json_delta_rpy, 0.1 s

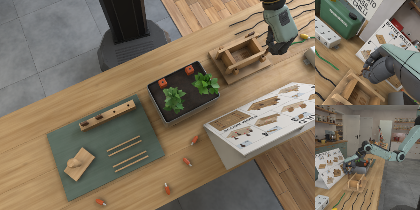R 582 492 144, 4 0 -100, 95 30 4, 3, tips 21 49 146, 28 72 149, 5 69 147, -13 48 80. Camera 916 -11 904, -28 4 -96, 26 96 -4

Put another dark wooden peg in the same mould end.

{"arm": {"position": {"x": -0.4, "y": -0.6, "z": -3.2}, "rotation": {"roll": 1.0, "pitch": -0.9, "yaw": 0.5}, "grip": 0.00}}
